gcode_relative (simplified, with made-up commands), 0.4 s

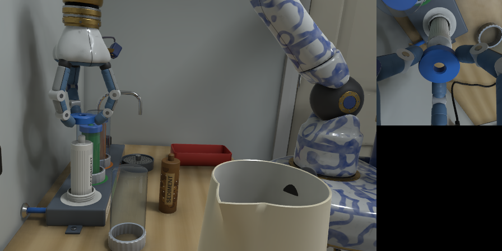R 603 91 187, 0 -1 -100, -46 89 -1, 39, tips 0 -28 146, 24 14 146, -24 13 146. Camera 513 642 307, -17 -96 -22, -98 16 8

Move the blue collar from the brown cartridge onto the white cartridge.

G91 G1 X0.3 Y0.1 Z-17.7 A0.0 B0.0 C0.0 S24.5
